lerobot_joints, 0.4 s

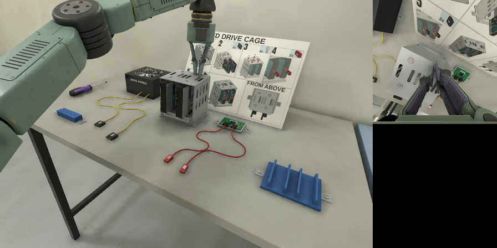R joints -15 112 91 44 73 105 -52, 870 -92 164, 0 0 -100, 37 -93 0, 5. Torso joints 570. Base. Camera 202 -330 368, 80 32 -51, 40 -92 4
{"j1.pos": -15.2, "j2.pos": 112.5, "j3.pos": 91.3, "j4.pos": 43.7, "j5.pos": 73.2, "j6.pos": 105.4, "j7.pos": -52.3, "grip.pos": 4, "t1.pos": 570.0, "forward.pos": 0.0, "left.pos": 0.0, "turn_left.pos": 0.0}

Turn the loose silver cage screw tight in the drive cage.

{"j1.pos": -14.7, "j2.pos": 111.2, "j3.pos": 88.6, "j4.pos": 43.9, "j5.pos": 76.0, "j6.pos": 106.1, "j7.pos": 1.5, "grip.pos": 1, "t1.pos": 569.9, "forward.pos": 0.1, "left.pos": 0.0, "turn_left.pos": 0.0}
